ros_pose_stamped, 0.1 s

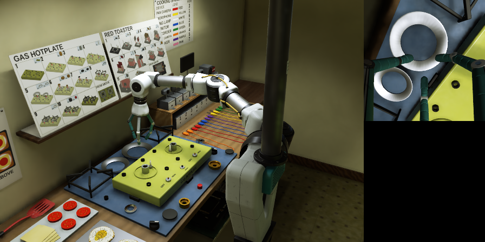R 723 -335 108, 9 0 -100, -100 -1 -9, 49, tips 0 -31 200, 27 15 200, -27 15 200. Base. Camera -216 776 914, 48 -76 -44, -85 -53 -1
pose: {position: {x: 0.7229, y: -0.3348, z: 0.1084}, orientation: {x: -0.709, y: 0.704, z: -0.032, w: 0.031}}
gripper: {position: 0.0494}
thumb: {thumb_x: 0.0000, thumb_y: -0.0313, thumb_z: 0.1998}
index: {index_x: 0.0270, index_y: 0.0154, index_z: 0.1995}
middle: {middle_x: -0.0269, middle_y: 0.0154, middle_z: 0.1995}
base: {forward: 0.0000, left: 0.0000, turn_left: 0.000}

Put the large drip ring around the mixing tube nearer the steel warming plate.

pose: {position: {x: 0.7309, y: -0.3420, z: 0.0898}, orientation: {x: -0.709, y: 0.704, z: -0.037, w: 0.035}}
gripper: {position: 0.0499}
thumb: {thumb_x: 0.0000, thumb_y: -0.0315, thumb_z: 0.1998}
index: {index_x: 0.0274, index_y: 0.0155, index_z: 0.1995}
middle: {middle_x: -0.0273, middle_y: 0.0156, middle_z: 0.1995}
base: {forward: 0.0000, left: -0.0001, turn_left: 0.000}
